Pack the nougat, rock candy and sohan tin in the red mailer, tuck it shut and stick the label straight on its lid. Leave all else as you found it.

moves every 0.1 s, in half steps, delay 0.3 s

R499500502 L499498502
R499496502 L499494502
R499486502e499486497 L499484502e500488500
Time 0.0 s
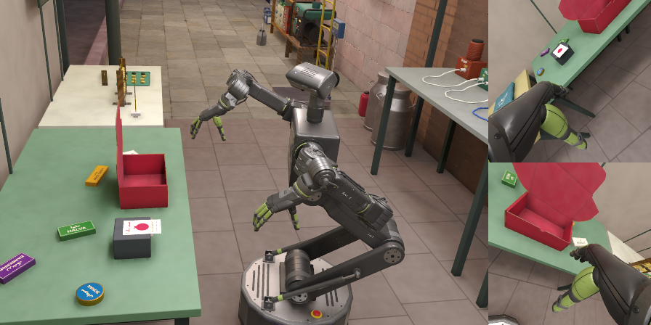C527 R478696687501600500400501504096t515488623i521606624m504606625r487607622l472604602e504662763 L538704557499600501600501495096t515512623i521394624m504394625r487393622l472396602e615702578

R499472502e499472497 L498472504e500474500
R499462502e499462497 L497462503e500462500
R498454504e502456496 L499452502e498456499
R497448501e502452496 L499446502e497452497
R499450502e502454496 L499448502e497454497
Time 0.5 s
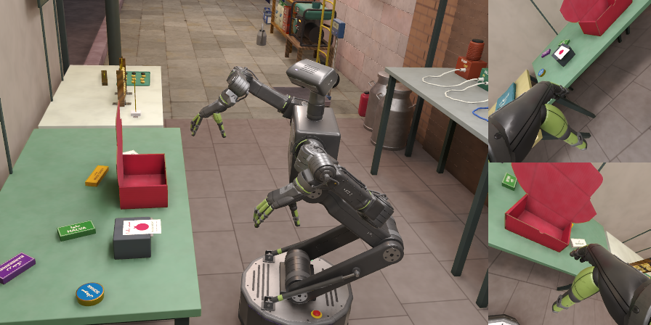C527 R478690687501600500400501504096t515488623i521606624m504606625r487607622l472604602e504656763 L538698557499600501600501495096t515512623i521394624m504394625r487393622l472396602e615697577

R499456502e502458496 L497454501e498458499
R498462504e501462498 L499462502e500462500
R498464504e499464497 L499464502e502464501
R499462502e499462497 L498460504e500464500
R499460502e499460497 L498458504e498462499
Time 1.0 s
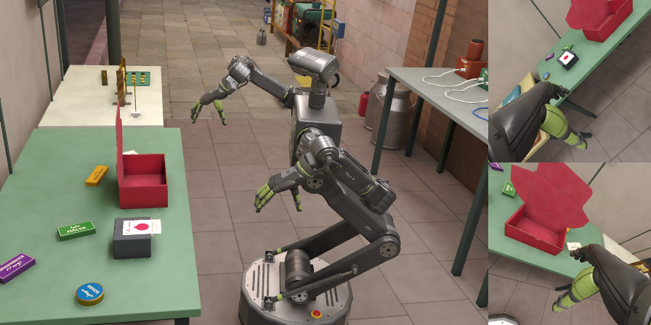C527 R478678687501600500400501504096t515488623i521606624m504606625r487607622l472604602e505644763 L538686557499600501600501495096t515512623i521394624m504394625r487393622l472396602e614685577

R499460502e499458497 L499458502e500460500
R499460502e499458497 L499458502e502458501
R499456502e499458497 L499454502e500456500
R499456502e499456497 L499454502e500456500
R498458504e499456497 L499456502e500458500
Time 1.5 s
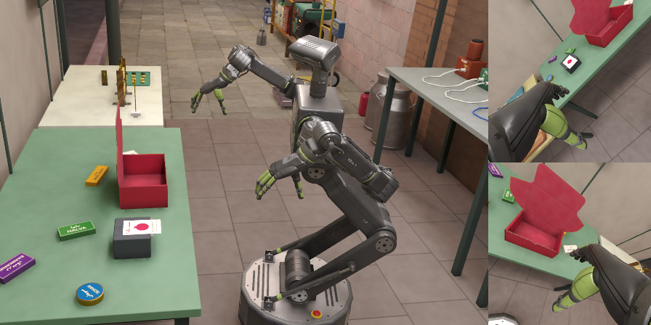C527 R478666687501600500400501504096t515488623i521606624m504606625r487607622l472604602e505633763 L538674557499600501600501495096t515512623i521394624m504394625r487393622l472396602e614674577

R498464504e498460499 L499464502e503460503
R499474502e498468499 L501474503e505470504
R499486502 L500486504e500484500
R501496503e500496496 Le498496499
hold
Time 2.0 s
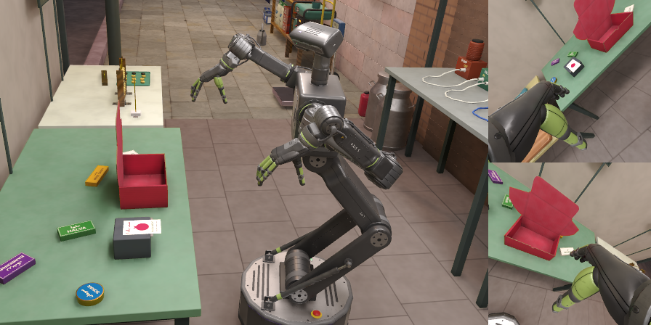C527 R478657687501600500400501504096t515488623i521606624m504606625r487607622l472604602e504622763 L538665557499600501600501495096t515512623i521394624m504394625r487393622l472396602e615663578

hold
hold
L499496502
hold
R503500499499498497500
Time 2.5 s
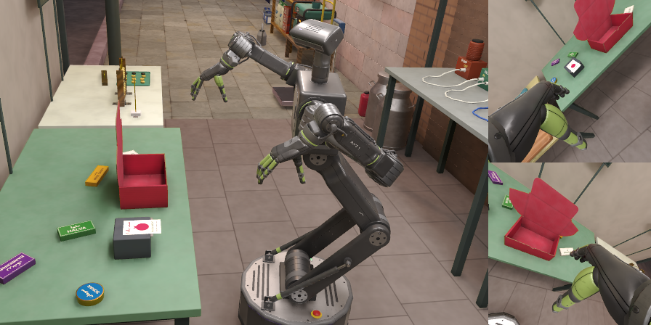C527 R478656687501600500400501504096t515488623i521606624m504606625r487607622l472604602e504622763 L538664558499600501600501495096t515512623i521394624m504394625r487393622l472396602e615663578

R506504496498496495500
R511508494495492491500e501500503
R514512493495490487500e502498505
R519512490493488484500e502498505
R523514486490486483500e500500504
R529516482487484479500e501502509
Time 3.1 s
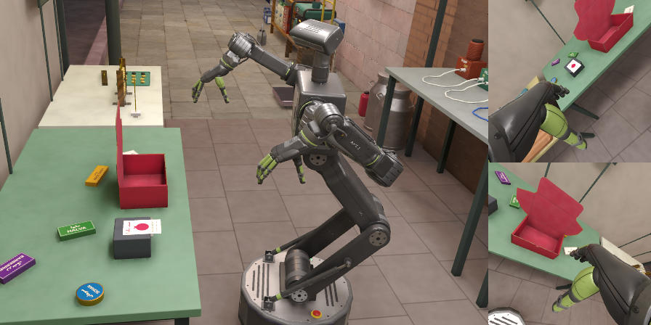C527 R480658686507600498400507498096t515488623i521606624m504606625r487607622l472604602e504622764 L538664557499600501600501495096t515512623i521394624m504394625r487393622l472396602e615663578

R534514479484482476500e500504511
R540512477483480474500e500504511
R543508474479480472500e501504513
R546502471473480470500e502504516
R549492470469482466500e501504518
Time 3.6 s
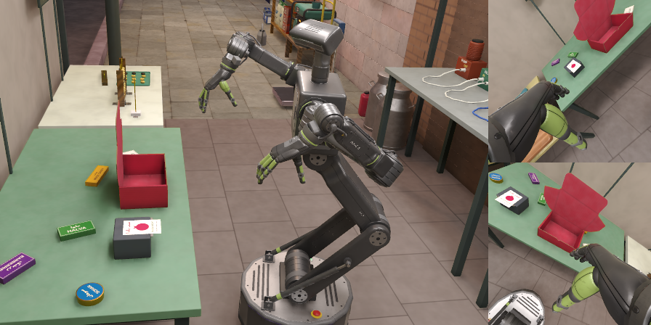C527 R490662679529595489405526480096t515488623i521606624m504606625r487607622l472604602e505623767 L538664557499600501600501495096t515512623i521394624m504394625r487393622l472396602e615663578

R551484469465484464500e501506518
R548474468460486464500e502506520
R543462468458490466500e502508520
R534448469454494464500e504506521
R524436469450500463500e504506521
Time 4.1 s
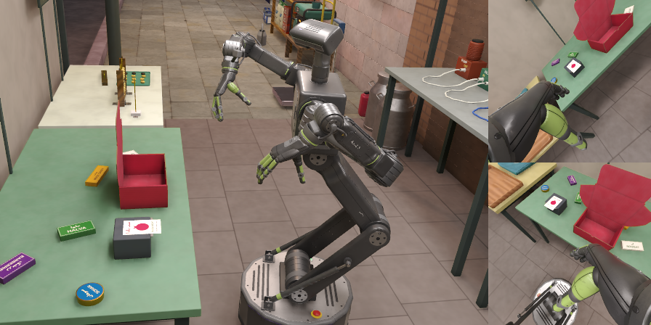C527 R505659670559574470422544455096t515488623i521606624m504606625r487607622l472604602e505624772 L538664558499600501600501495096t515512623i521394624m504394625r487393622l472396602e615663578

R507426473446508463500e505508526
R489420478445516465500e505510526
R469416487446524463500e507510526
R446414495446530463500e507510526
R423420508450538464500e507508525
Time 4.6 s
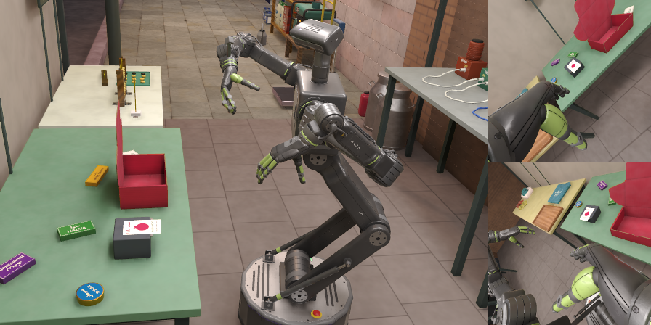C527 R509639660575530441435541437096t515488623i521606624m504606625r487607622l472604602e507626779 L538664557499600501600501495096t515512623i521394624m504394625r487393622l472396602e615663578

R401432520455548462500e508508527
R382448534459556462500e508512527
R369470550466560460500e509510525
R363494567475564460500
R361522582485568457500
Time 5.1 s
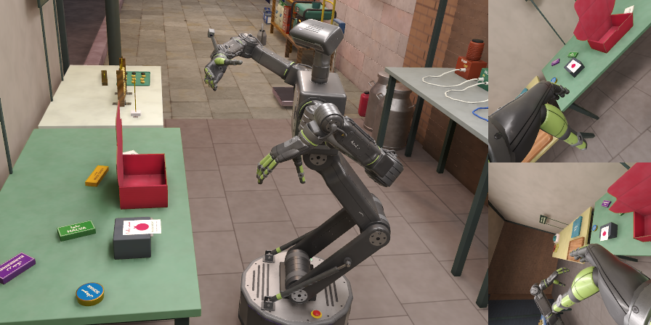C527 R481617663540470413422539451096t515488623i521606624m504606625r487607622l472604602e509629787 L538664557499600501600501495096t515512623i521394624m504394625r487393622l472396602e615663578

R366550595494570452500e512508524
R378574608501570449500e512512524
R400602617509566445500e512512524
R426622623515560441500e514510525
R455636626521556437500e514506523
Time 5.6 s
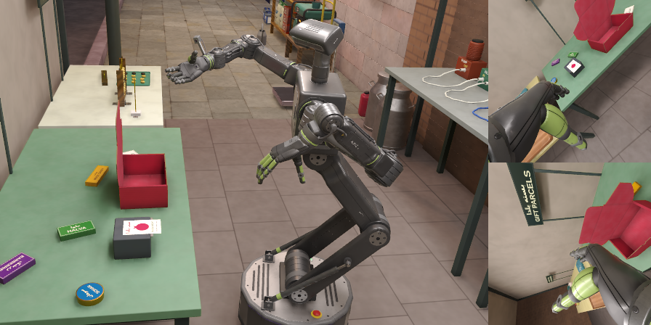C527 R445627684473461412426567493096t515488623i521606624m504606625r487607622l472604602e512632795 L538664557499600501600501495096t515512623i521394624m504394625r487393622l472396602e615663577

R486646624527550433500e512512522
R516644621528542431500e513510521
R537628625522538429500e521508528
R545586650507548429500e533514541
R539532680487564436500e552516558
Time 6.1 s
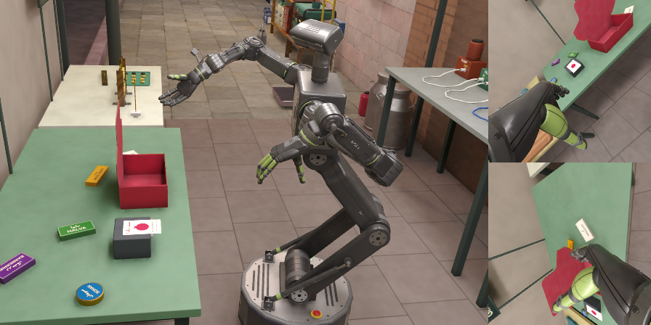C527 R434667719425512435483591537096t515488623i521606624m504606625r487607622l472604602e517635802 L538664558499600501600501495096t515512623i521394624m504394625r487393622l472396602e615663577

R541494690473574444500e563518562
R557482679465572449500e570522561
R569492660461568452500e571528555
R574520647459570451500
R577552639462578450500
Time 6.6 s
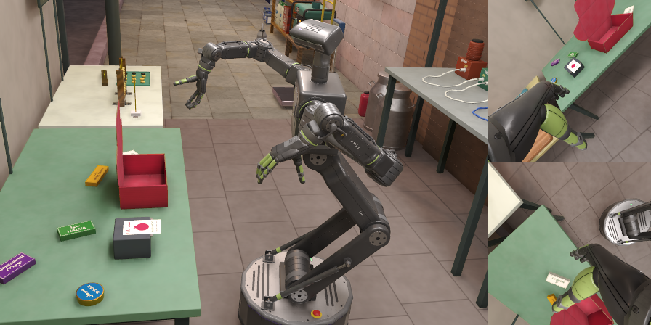C527 R447678766420554475553584513096t515488623i521606624m504606625r487607622l472604602e531640817 L538664558499600501600501495096t515512623i521394624m504394625r487393622l472396602e615662578

R580572632466582451500
R586572617469578453500e563542530
R591562604473572455500e564536524
R592550592477566456500e562524519
R589540577481560462500e559516515
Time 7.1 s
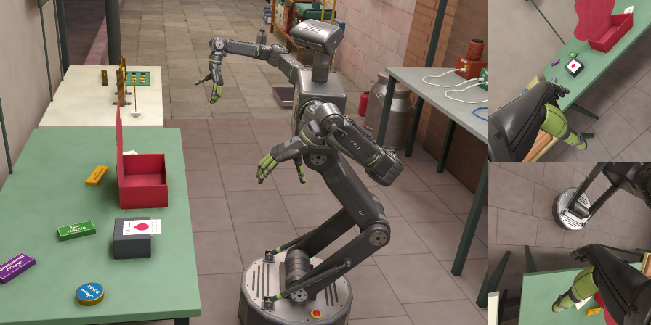C527 R471693804444583501568546443096t515488623i521606624m504606625r487607622l472604602e550651828 L538664558499600501600501495096t515512623i521394624m504394625r487393622l472396602e615663577

R586530565484554465500e556512512
R579522556485548468500
R569516548488542471500
R560510539490536477500
R550506531491530479500
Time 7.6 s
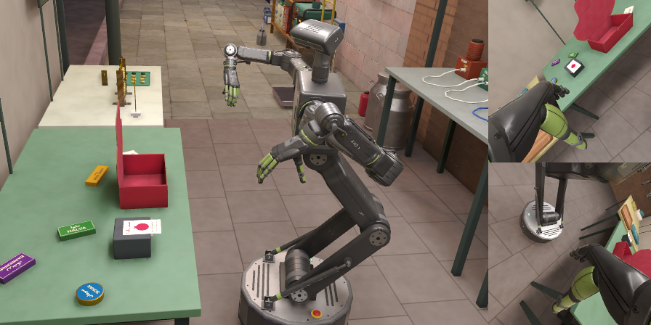C527 R499704826482598505532510406096t515488623i521606624m504606625r487607622l472604602e566655832 L538664558499600501600501495096t515512623i521394624m504394625r487393622l472396602e615663577

R540504523493524484500
R530502517496518488500
R520500510497512492500
R509498506498506495500
hold
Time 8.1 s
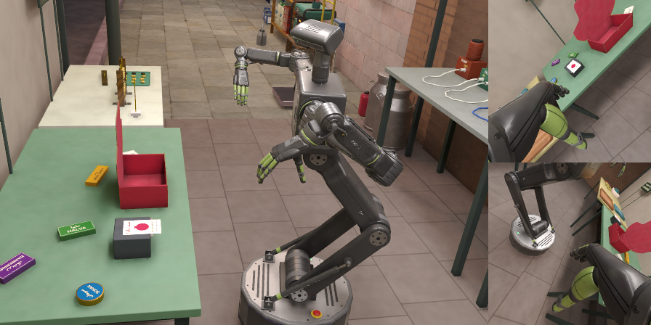C527 R511705833498600501510501401096t515488623i521606624m504606625r487607622l472604602e574656832 L538664558499600501600501495096t515512623i521394624m504394625r487393622l472396602e615663577

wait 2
R498500499
B500500501
B502498506
B505495515
B509492525
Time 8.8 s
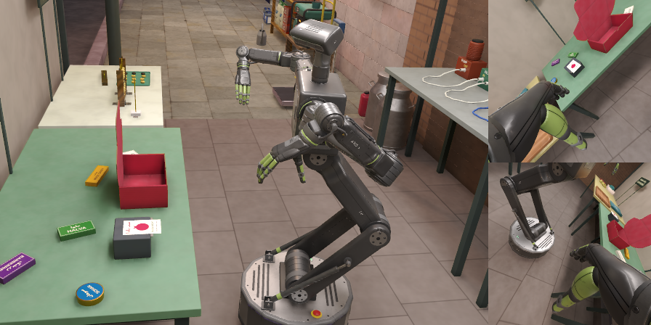C527 R512705833500600500508500400096t515488623i521606624m504606625r487607622l472604602e575656832 L538664558499600501600501495096t515512623i521394624m504394625r487393622l472396602e615663577

B513489534
B516486542
B519483550
B521481557
B523480563
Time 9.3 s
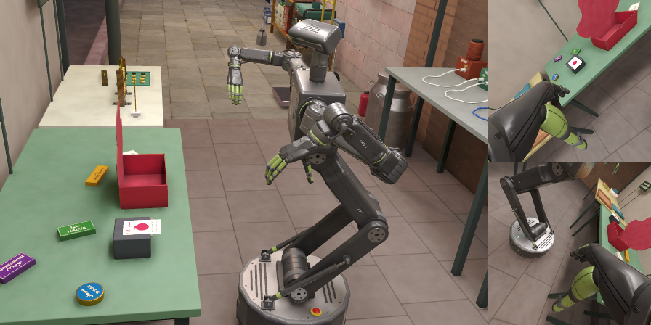C527 R496705831500600500516500401096t515488623i521606624m504606625r487607622l472604602e555656835 L546664558499600501600501504096t515512623i521394624m504394625r487393622l472396602e622663586

B525478568
B528477573
B529476577
B530476579
B530475580
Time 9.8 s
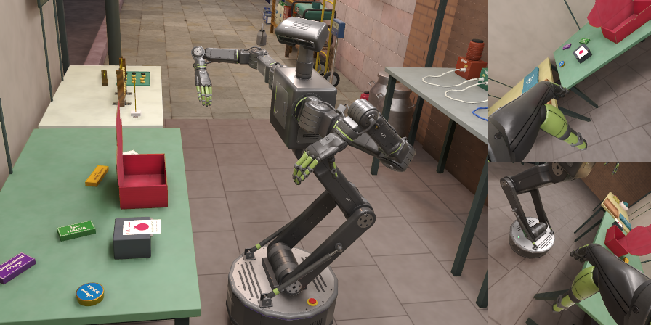C527 R455705818500600500539500408096t515488623i521606624m504606625r487607622l472604602e509656836 L567664565499600500596501527096t515512623i521394624m504394625r487393622l472396602e634663610

B531475581
B530475580
B529476577
B527477573
B526478569
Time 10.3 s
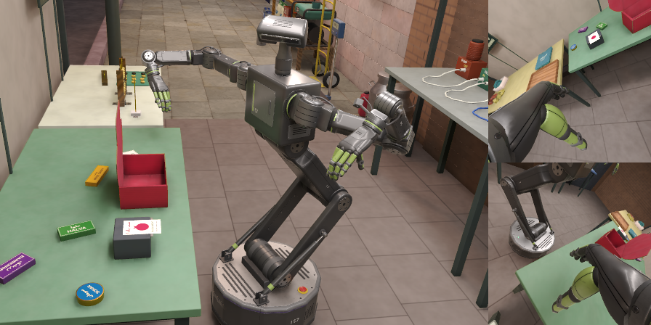C527 R403706782500600500567500426096t515488623i521606624m504606625r487607622l472604602e453656819 L593664581499600500582501558096t515512623i521394624m504394625r487393622l472396602e641663643

B524479564
B522481558
B519484552
B516486544
B512489535
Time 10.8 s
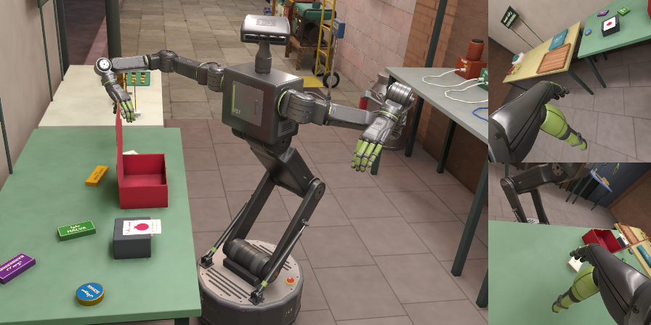C527 R375706748500600500583500444096t515488623i521606624m504606625r487607622l472604602e412656794 L607664597499600500566501575096t515512623i521394624m504394625r487393622l472396602e639663671

B509491526
B506494517
hold
hold
hold
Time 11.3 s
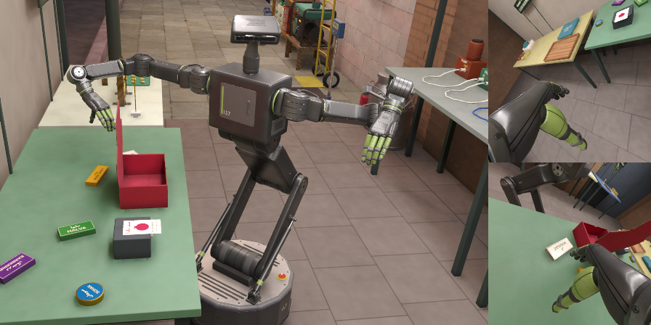C527 R363706725500600500590500456096t515488623i521606624m504606625r487607622l472604602e395656778 L614664608499600500555501584096t515512623i521394624m504394625r487393622l472396602e636663684

hold
hold
hold
R499504480500496500500t500503501i500497501m500496500r500496500l500498501
R504510458500492500500t500512501i500488501m500488500r500488500l500491505
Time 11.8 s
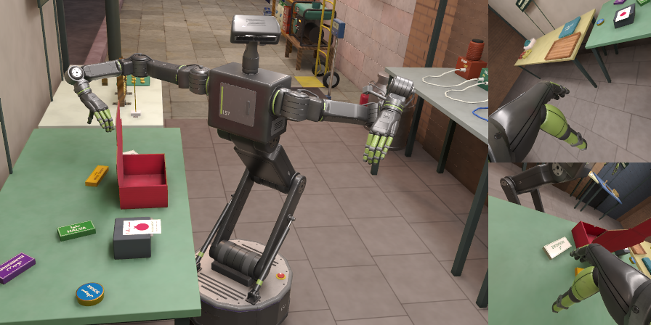C527 R363705724500600500590500457096t515488623i521606624m504606625r487607622l472604602e396656778 L615664609499600500554501584096t515512623i521394624m504394625r487393622l472396602e636663684

R509516435500486500500m500488500r500488500
R510520418500482500500t500513500i500488500m500488500r500488500
R510522407500480500500t500510500i500491500m500489500r500490500l501491503
R511524405500478500500t500509501i500495501m500496500r500493500
R511524405500478500500t500504500i500496500m500496500l500496501
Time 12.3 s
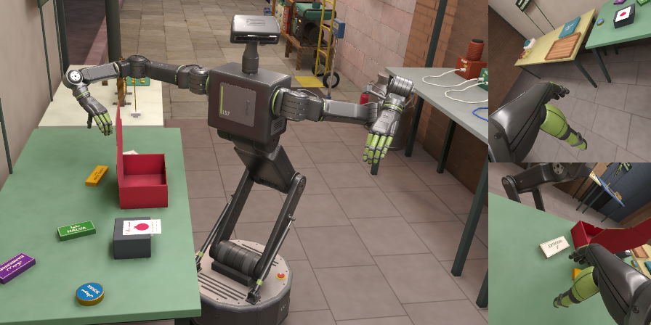C527 R364708714500600500593500464081t515499624i521594626m504595625r488595622l472596606e391656769 L614664609499600500554501584096t515512623i521394624m504394625r487393622l472396602e636663684

R513524404500480500500t500511500i500496500r500498500l499500500
R513522406499480502500t501521497i500490499m500495499r500499500l499502499
R509520413499480502500t500502500i500499500m500498500e494504409
R507516434500484500500t500492500i500502500l500503499
R505510455500490500500i500505500l499505499
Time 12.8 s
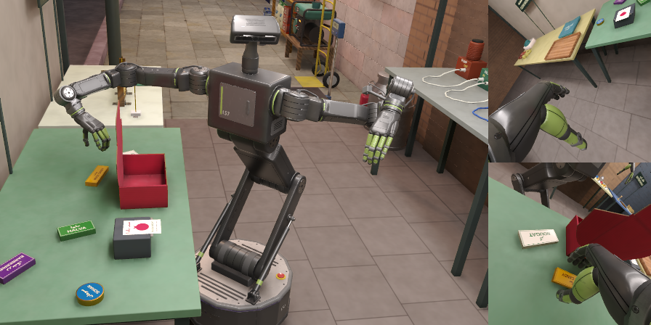C527 R368715688501600500599500483059t515512625i521585626m504587625r488587622l473586610e385660745 L614664608499600500554501584096t515512623i521394624m504394625r487393622l472396602e636663684

R503506477
hold
Rl500501500
Rl500499500
hold
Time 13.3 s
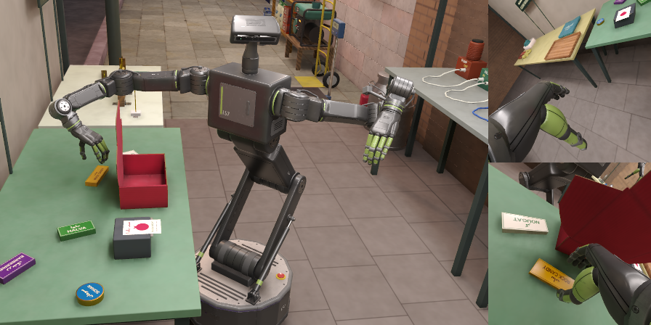C527 R370718675500600501600500493062t515508624i521586625m504586625r488587622l472589609e386661732 L614664608499600500554501584096t515512623i521394624m504394625r487393622l472396602e636663684

Rl500502499
R502510501l499503499
R506528502l499503499
R507548503l499503499
R508564501
